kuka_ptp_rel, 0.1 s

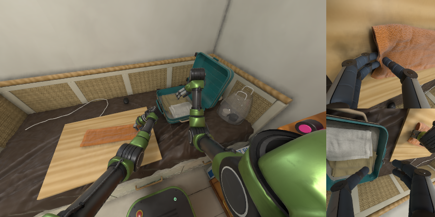R joints 17 39 98 -8 -110 -116, 668 -350 266, 29 42 -86, -27 90 35, 52, tips 0 -35 145, 12 34 147, -12 34 147. L joints -34 45 40 -56 -108 -69, 637 8 37, 9 32 -94, 11 94 33, 6, tips 0 12 146, 12 -13 145, -12 -9 147. Torso joints 308. Base. Head -18 46. Camera 110 -27 793, 66 -21 -72, -31 -95 0

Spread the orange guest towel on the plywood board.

R: GRIP(52.0)
L: PTP_REL {A1 -0.30, A2 1.19, A3 -2.92, A4 -0.64, A5 0.24, A6 1.41}
L: GRIP(0.7)
L: SET_thumb({thumb_x 0.0, thumb_y 2.8, thumb_z 0.1})
L: SET_middle({middle_x 0.0, middle_y 1.5, middle_z 0.1})
